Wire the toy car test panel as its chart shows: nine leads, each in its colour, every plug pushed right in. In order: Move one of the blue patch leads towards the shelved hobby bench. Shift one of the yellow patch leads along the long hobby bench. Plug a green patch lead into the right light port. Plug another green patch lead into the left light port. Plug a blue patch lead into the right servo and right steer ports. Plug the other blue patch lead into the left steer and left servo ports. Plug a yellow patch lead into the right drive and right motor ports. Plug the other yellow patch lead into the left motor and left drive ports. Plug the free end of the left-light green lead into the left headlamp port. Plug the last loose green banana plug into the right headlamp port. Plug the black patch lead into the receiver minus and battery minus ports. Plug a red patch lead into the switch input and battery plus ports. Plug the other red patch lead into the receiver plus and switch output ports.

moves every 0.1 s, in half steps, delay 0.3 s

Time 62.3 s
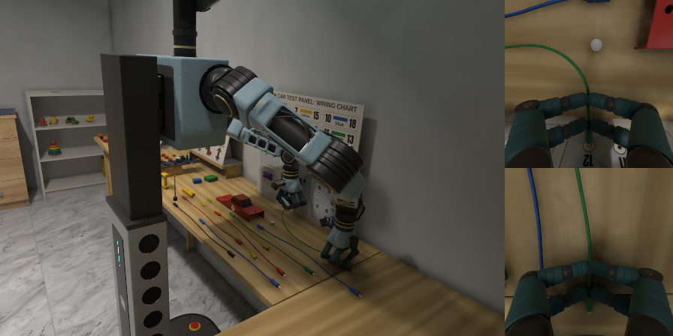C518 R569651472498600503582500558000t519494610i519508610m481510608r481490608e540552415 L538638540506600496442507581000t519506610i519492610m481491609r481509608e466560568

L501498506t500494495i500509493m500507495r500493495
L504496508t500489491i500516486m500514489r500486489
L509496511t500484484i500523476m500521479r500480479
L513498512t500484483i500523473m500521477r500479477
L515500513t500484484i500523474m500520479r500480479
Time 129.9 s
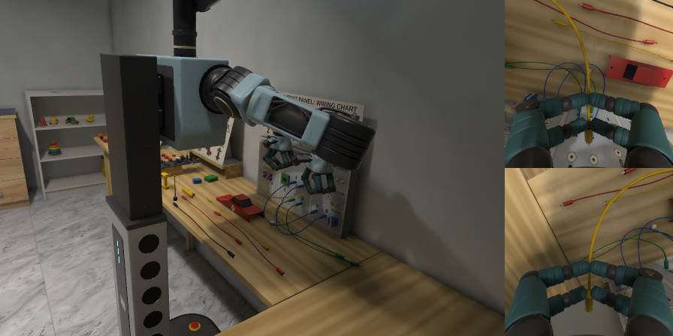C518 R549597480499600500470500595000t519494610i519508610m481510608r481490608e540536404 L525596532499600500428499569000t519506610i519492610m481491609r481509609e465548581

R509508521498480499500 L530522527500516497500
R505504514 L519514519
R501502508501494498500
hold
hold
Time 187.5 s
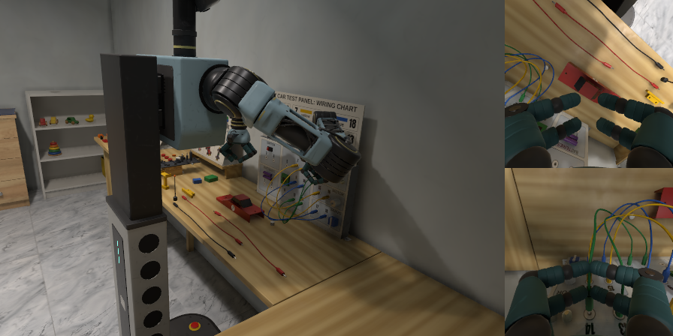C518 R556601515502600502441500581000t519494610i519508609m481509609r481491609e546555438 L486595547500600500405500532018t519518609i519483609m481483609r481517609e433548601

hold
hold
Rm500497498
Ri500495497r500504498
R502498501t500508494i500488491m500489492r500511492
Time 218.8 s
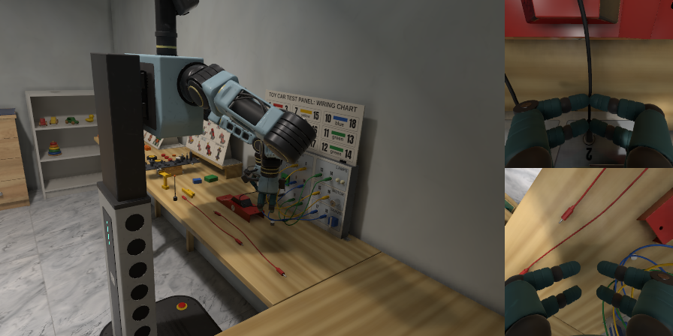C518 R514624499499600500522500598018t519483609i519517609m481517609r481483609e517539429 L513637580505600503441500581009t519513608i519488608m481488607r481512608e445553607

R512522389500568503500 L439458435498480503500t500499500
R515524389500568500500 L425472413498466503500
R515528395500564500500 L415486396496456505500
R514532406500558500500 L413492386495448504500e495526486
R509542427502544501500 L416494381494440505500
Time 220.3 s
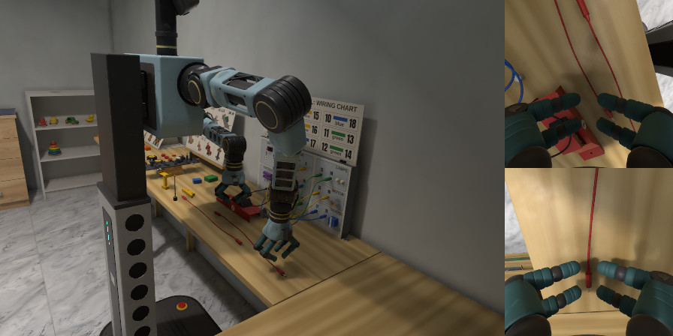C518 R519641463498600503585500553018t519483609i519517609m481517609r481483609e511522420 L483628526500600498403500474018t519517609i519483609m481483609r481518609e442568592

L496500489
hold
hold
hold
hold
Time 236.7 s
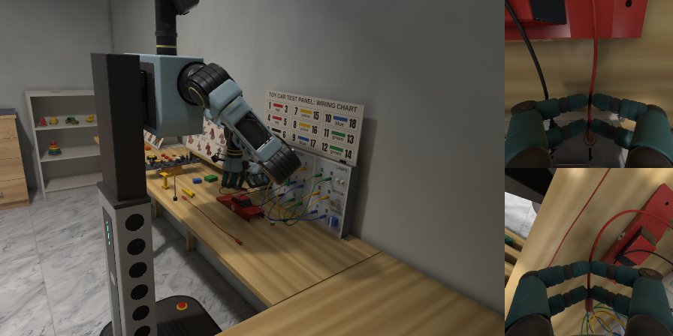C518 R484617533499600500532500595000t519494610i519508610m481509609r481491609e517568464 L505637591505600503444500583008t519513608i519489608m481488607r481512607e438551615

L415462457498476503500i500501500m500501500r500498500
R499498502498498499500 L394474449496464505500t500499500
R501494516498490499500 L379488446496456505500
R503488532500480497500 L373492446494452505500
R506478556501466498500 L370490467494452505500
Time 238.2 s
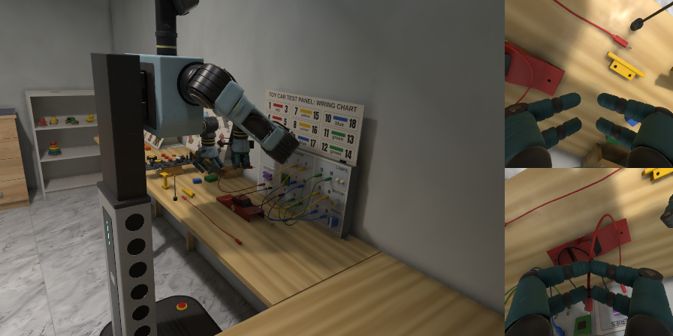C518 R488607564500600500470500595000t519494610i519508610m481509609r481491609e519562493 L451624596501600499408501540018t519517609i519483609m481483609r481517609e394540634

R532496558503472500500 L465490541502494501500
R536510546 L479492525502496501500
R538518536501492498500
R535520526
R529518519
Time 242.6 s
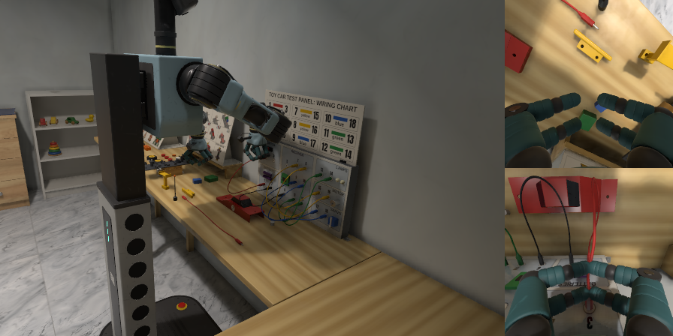C518 R505606591504600503442500581000t519495609i519506609m481507608r481493608e515551513 L438621611500600500405500532018t519517609i519483609m481483609r481517609e374531632

hold
Rt500515486i500479478m500482481r500518481
Ri500479477m500481480r500519480
Rt500515485
Ri500478476m500481479r500520479
R510502503t500513487i500480479m500483482r500518482
R507502500t500504494i500491490m500492492r500508492
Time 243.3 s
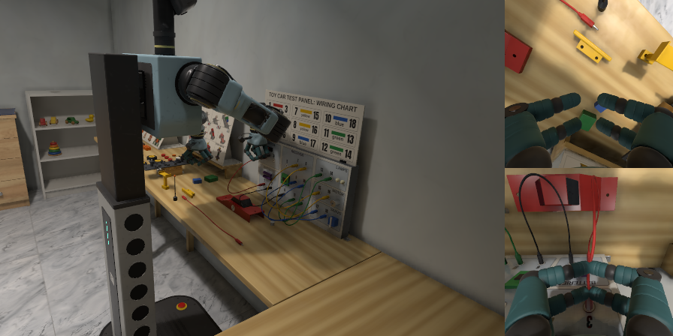C518 R505606591505600503441500581000t519495609i519506609m481507608r481493608e515551514 L438621611500600500405500532018t519517609i519483609m481483609r481517609e374531632

R504500498t500492499i500505498m500505499r500495499
R501496496t500488500i500511500m500510501r500490501
R498488493t500487501i500513501m500512502r500488502e507490500
R490476490t500492501i500509502m500512503
R475466477500504500500t500498501i500504501m500505502r500496502
R457454461499510502500m500500501r500500501
R438456439498520503500t500501500m500498500
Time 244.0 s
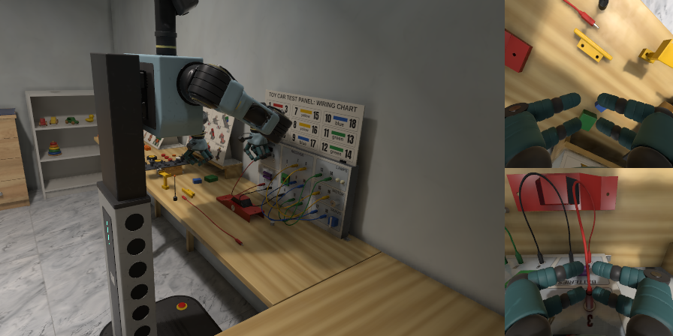C518 R505606591504600503442500581016t519483609i519515608m481515608r481484608e516551513 L439621612500600500405500532018t519517609i519483609m481483609r481517609e374531632

R424470421496532505500r500501500
R414484407496542505500
R410492396496548505500e515520456
R415500390498552506500e524504453
R425512385498556506500e526504445
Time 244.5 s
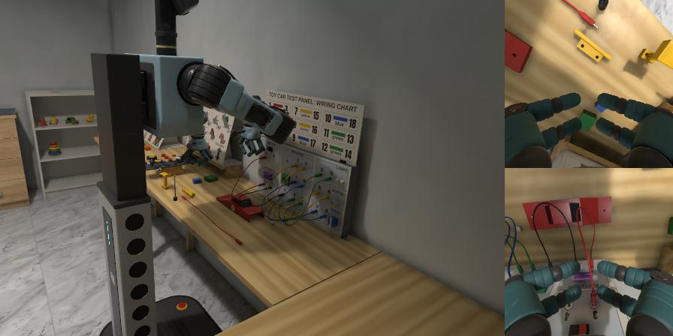C518 R497599583504600503449500586018t519483609i519517609m481518609r481483609e518552509 L438621611500600500405500532018t519517609i519483609m481483609r481517609e374531632

R446526381497560508500
R467542379497562508500
R485552379496562505500
R499560380498564503500
R508564382498564503500
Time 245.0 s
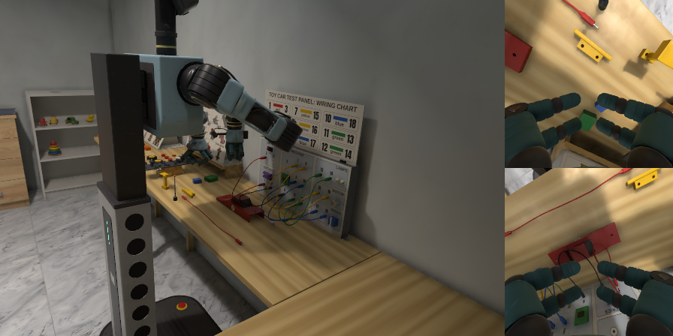C518 R481599562501600502483499599018t519483609i519517609m481517609r481483609e522555498 L438621611500600500405500532018t519517609i519483609m481483609r481517609e374531632

R514566383499564502500
R514566383499562502500
R515564385500562503500
R515564385500562503500
R517566383498562503500
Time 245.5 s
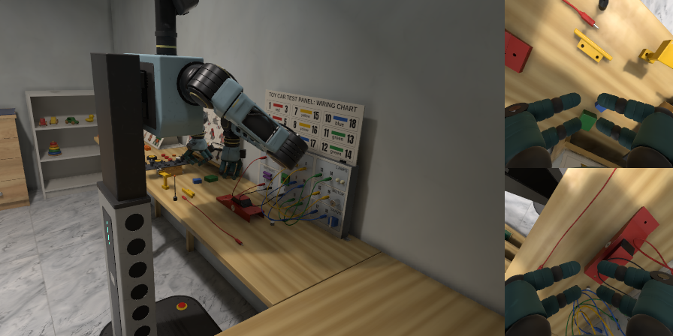C518 R481612536499600501531500595018t519483609i519517609m481517609r481483609e522562469 L438621611500600500405500532018t519517609i519483609m481483609r481517609e374531632

R518566384498560503500
R519566390500558500500
R516566407503548500500
R512570429501536498500
R506568455501522498500
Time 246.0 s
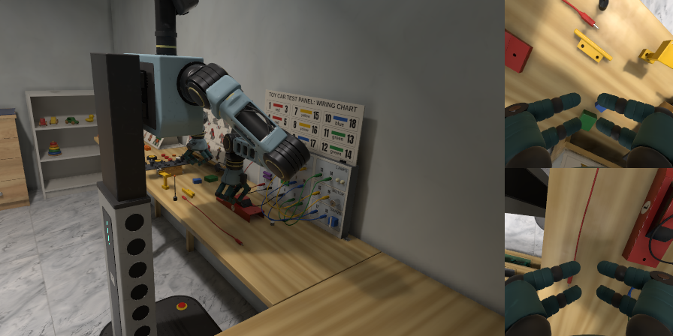C518 R484624516497600501565501576018t519483609i519517609m481517609r481483609e519558447 L438621611500600500405500532018t519517609i519483609m481483609r481517609e374531632

R503558475500512500500
R501540488
hold
R498508499
hold
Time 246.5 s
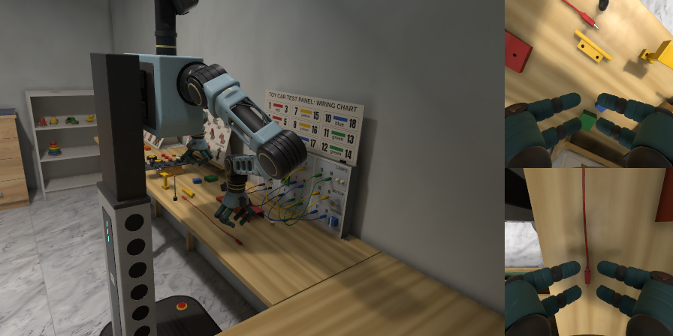C518 R486638502498600502582500557018t519483609i519517609m481517609r481483609e515554436 L439621611500600500405500532018t519517609i519483609m481483609r481517609e374531632

hold
R498500499
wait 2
R496516499500498500500
R493534500500496500500
R493544500500494500500
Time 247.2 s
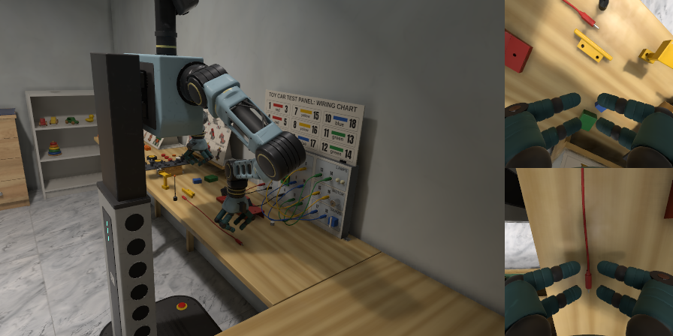C518 R487641502498600503582500557018t519483609i519517609m481517609r481483609e514554436 L439621611500600500405500532018t519517609i519483609m481483609r481517609e374531632

R496544499
R497538500
R498532499
R498522499
hold
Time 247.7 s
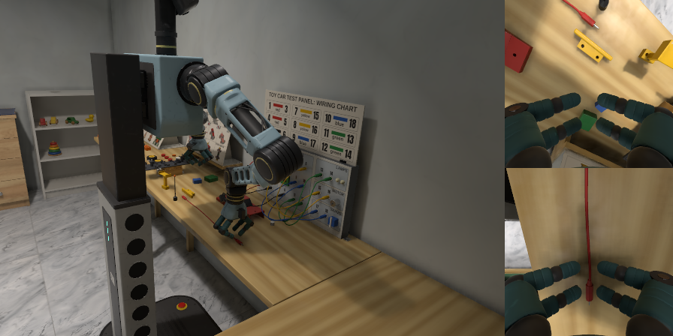C518 R486648502498600502581501559018t519483609i519517609m481517609r481483609e513557438 L439621611500600500405500532018t519517609i519483609m481483609r481517609e374531632

hold
hold
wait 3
Rt500505500i500495500m500496500r500504500
R500504497
Rt500505500i500495500r500505500
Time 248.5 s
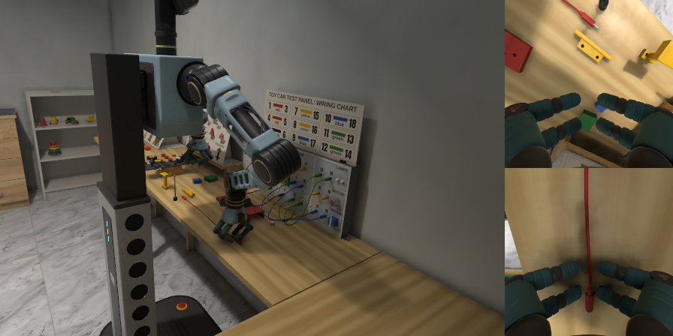C518 R486651502498600502581500559018t519483609i519517609m481517608r481483609e513559439 L439621611500600500405500532018t519517609i519483609m481483609r481517609e374531632

Rt500505500i500495500m500496501r500504501
Rt500505500i500495500m500496501r500504501
Rt500505500i500495500r500504501
Rt500505500i500495500m500501501r500499501
Rt500505500i500495500
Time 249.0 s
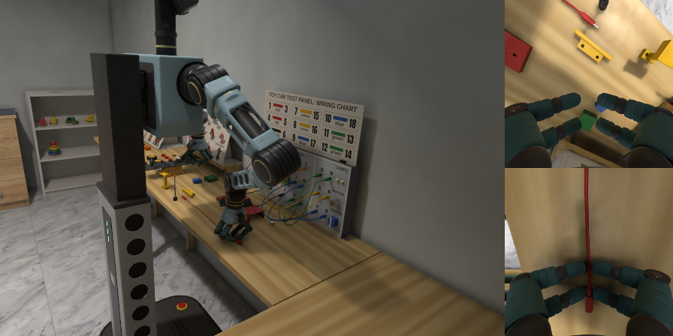C518 R486651502498600502581500559004t519490609i519511609m481511608r481489608e512559439 L438621611500600500405500532018t519517609i519483609m481483609r481517609e374531632

Rt500505500i500495500
Rt500505500i500495500
Rt500501499i500498499m500499500r500501500
Rt500503497i500495496m500496498r500505498
Rm500495498
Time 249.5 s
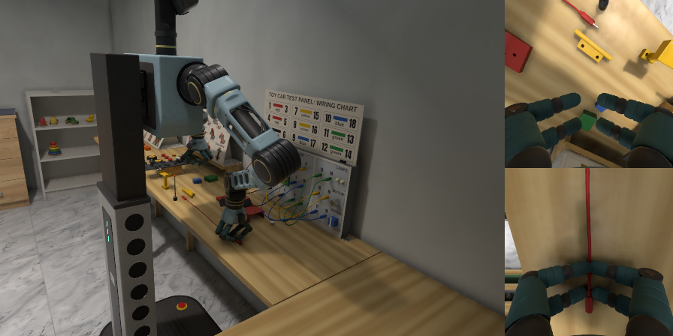C518 R486651502498600503581500559000t519495610i519508610m481512609r481489609e513559438 L438621611500600500405500532018t519517609i519483609m481483609r481517609e374531632

hold
hold
R500484497 L503492480500488500500
R501466496498500499500m500498499r500502499 L506486455498474499500
R507444490492500497500i500496498m500499499r500501499 L512484419497456500500
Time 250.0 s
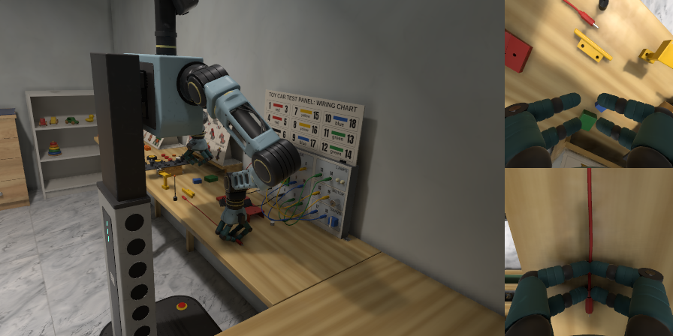C518 R486651502498600503581500559000t519495609i519508609m481510608r481491608e512559439 L439621611500600500405500532018t519517609i519483609m481483609r481517609e374531632

R513434479485500494500 L515486395497442500500
R527436460482500491500 L518490374497434508500e581544512
R541446441482500491500 L521494367494432511500e598554508
R552460426485500494500 L519498363497432515500
R555472421 L519500363501432513500
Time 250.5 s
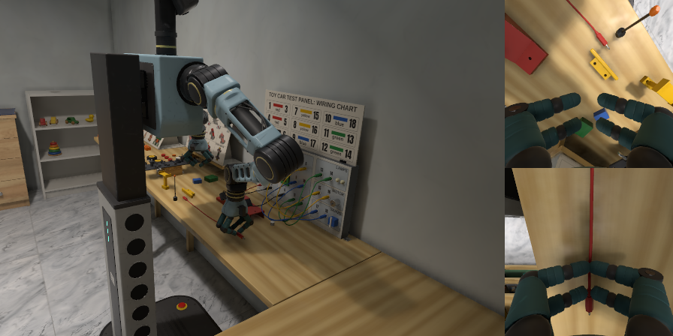C518 R487643500500600498581502559000t519494610i519508609m481510608r481491608e514557437 L441619599500600499400500509018t519517609i519483609m481483609r481517609e378533633

R545484436t500503498r500502499 L518502364504432505500
R530496455 L518506371504436495500
R510504483 L515522389502446487500
R495508504 L511538411499458484500
R490506510 L506560438499472487500e524552463
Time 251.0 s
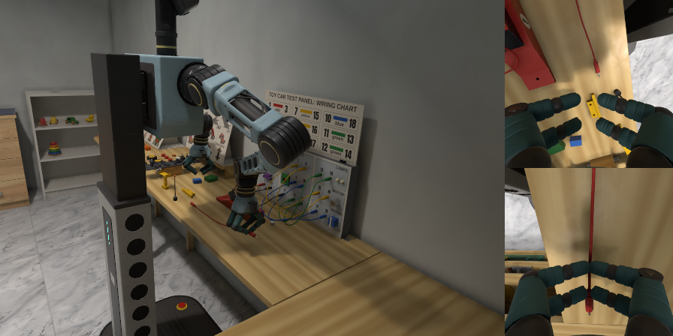C518 R497636486503599490581503559000t519494610i519508610m481510608r481491608e515543428 L445619569494600498409494458018t519517609i519483609m481483609r481517609e403550630

R491504508 L504574458499484492500
L500582473
L500580480
L498568486
L498552489
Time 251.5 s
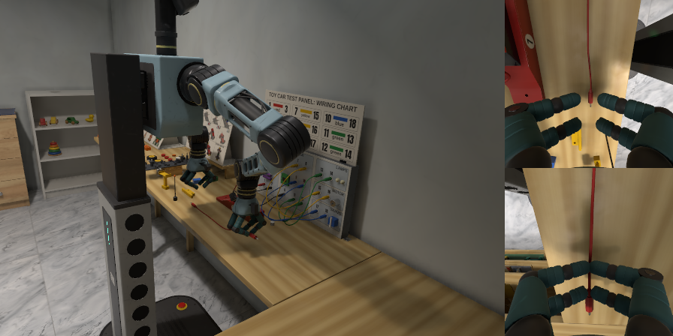C518 R497637486503599490581503559000t519494610i519508610m481510608r481491608e515544429 L448631556501600498419500441018t519517609i519483609m481483609r481517609e410561622

L499532494
hold
hold
hold
L497500500
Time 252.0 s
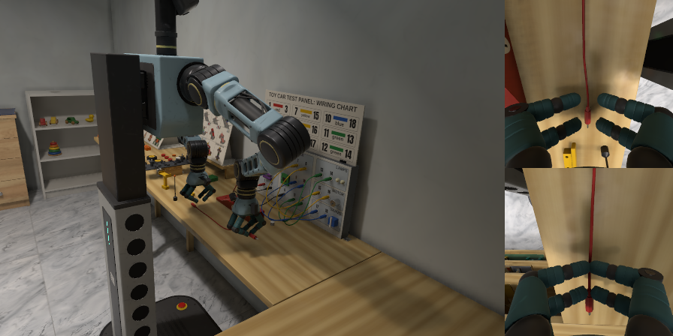C518 R497637486503599490581503559000t519494610i519508610m481510608r481491608e515544429 L448641554502600498419500441018t519517609i519483609m481483609r481517609e410565619

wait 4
R499500502 L498500503
R498500503
hold
hold
hold
L496516505500496500500
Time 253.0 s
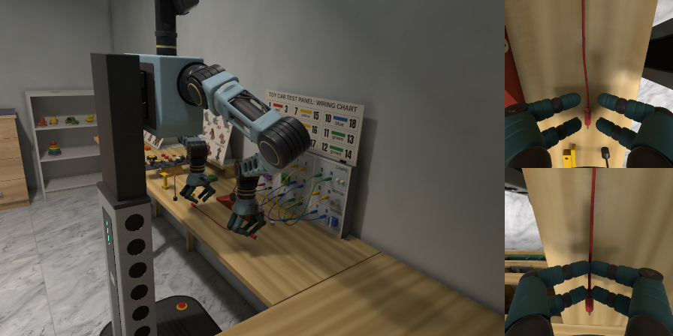C518 R497637487503599490581504559000t519494610i519508610m481510608r481491608e515545429 L448641554502600497419500441018t519517609i519483609m481483609r481517609e409565619

L496532509500494500500
L494544511500494500500
L494544508e496506495
L495538504e501506496
L496532502e502506494
L497522500e501504496
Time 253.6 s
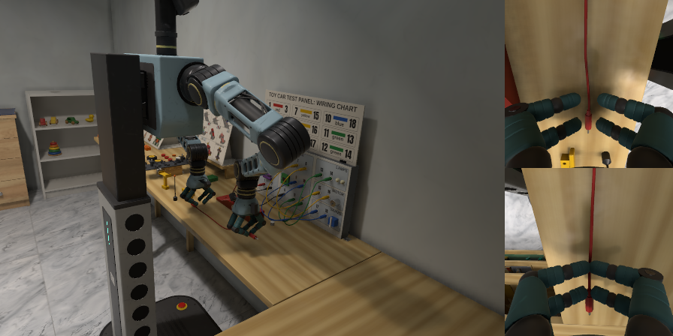C518 R497637487503599490581503559000t519494610i519508610m481510608r481491608e515545429 L447646555502600498421500439018t519517609i519483609m481483609r481517609e408567618

hold
hold
L498502499500498500500
Lm500499500
hold
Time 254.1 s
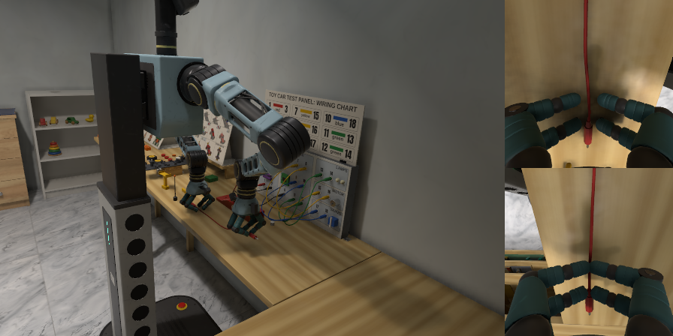C518 R497637487503599490581503559000t519494610i519508610m481510608r481491608e515544429 L447651556502600498421500439018t519517609i519483609m481483609r481517609e409567617

Lm500499501r500501501
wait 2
L498502503t500495500i500505500m500504501r500496501
L498504503
L495504504i500505500m500504500r500496500
L496504502t500495500i500505500m500504500r500496500
Lt500495500i500505500m500504501r500496501
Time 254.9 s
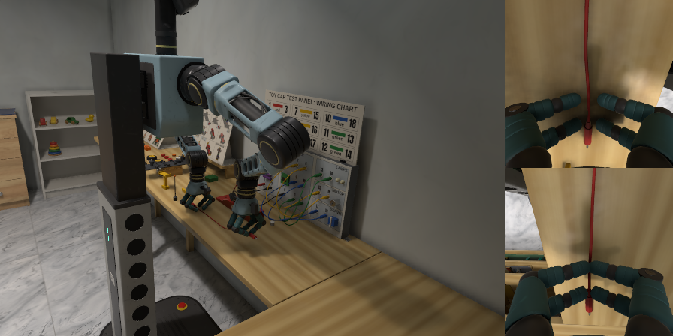C518 R497637487503599490581504559000t519494610i519508610m481510608r481491608e515545429 L447651556502600498422500438014t519515609i519485609m481484609r481515609e409567617

Lt500495500i500505500m500504501r500496501
Lt500495500i500505500m500504501r500496501
Lt500495500i500505500m500499501r500501501
Lt500495500i500505500
Lt500495500i500506500
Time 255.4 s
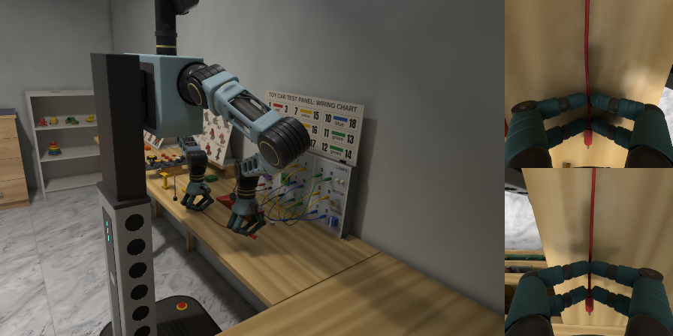C518 R497637487503599490581504559000t519494610i519508610m481510608r481491608e515545429 L447651556502600498422500438001t519508609i519491609m481490608r481510608e408567617

Lt500499498i500502498m500502499r500498499
Lt500497497i500505496m500505498r500495498
hold
hold
R495500504498500503500 L501484496
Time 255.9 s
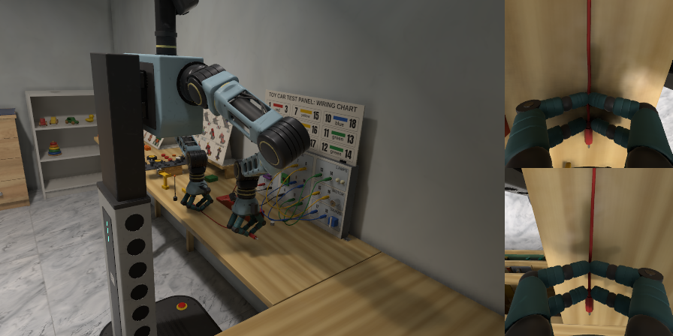C518 R497637487503599490581503559000t519494610i519508610m481510608r481491608e515545429 L447651556502600497422500438000t519506610i519493610m481490609r481510609e408567617

R491500508494500505500 L504464491
R488496516490498510500 L508440489498502499500i500504498m500503499r500498499
R487486521488494513500 L510424490500506500500m500502499
R490458530489488519500 L510408503500516500500e517468525
R493428540491480523500 L510394517502524501500e517454535
